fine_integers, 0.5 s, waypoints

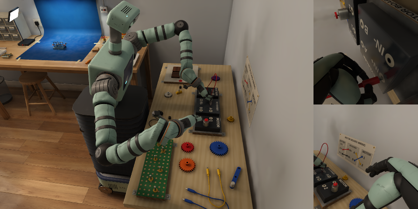R 471 -369 256, -2 62 -78, 88 39 28, 81, tips 13 -10 103, 18 89 104, 3 90 105. L 592 44 73, 74 28 -61, -32 95 5, 2, tips 14 -28 90, 15 -46 92, 5 -38 53. Base. Camera 494 -1025 907, -17 75 -64, 98 17 -6
47090,-36869,25607,-13562,-23001,-7850,8060,1261,-1035,10330,1783,8898,10428,339,8962,10528,59177,4375,7284,-3338,22126,2279,162,1397,-2793,9014,1548,-4649,9189,548,-3782,5278,0,0,0

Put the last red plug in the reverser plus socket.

47113,-36852,25612,-13562,-23016,-7852,8060,1258,-1031,10331,1785,8896,10429,337,8960,10529,59038,4887,6123,-3337,22148,2305,0,1808,-5009,7709,2048,-2647,7588,549,-3785,5271,0,-2,1
